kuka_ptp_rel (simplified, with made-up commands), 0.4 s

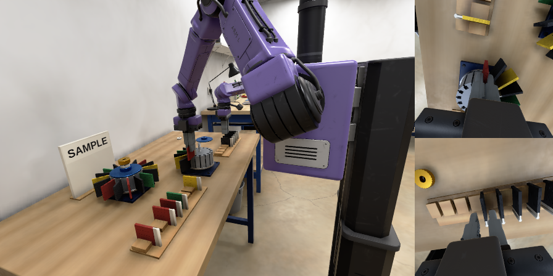R joints 116 74 59 113 -56 -98 59, 455 -342 944, 1 0 -100, 14 -99 0, 19. L joints 154 -16 27 105 16 -53 142, 437 25 978, 0 0 -100, 99 14 0, 5. Torso joints 749. Base. Camera 13 627 1231, 48 -83 -29, -88 -48 -7

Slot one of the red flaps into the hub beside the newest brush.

R: PTP_REL {A1 -1.16, A2 -0.10, A3 -0.43, A4 -0.15, A5 -1.57, A6 1.77, A7 -0.75}
L: PTP_REL {A1 -1.73, A2 0.78, A3 0.65, A4 -0.16, A5 -3.11, A6 0.80, A7 2.02}
L: GRIP(0.0)
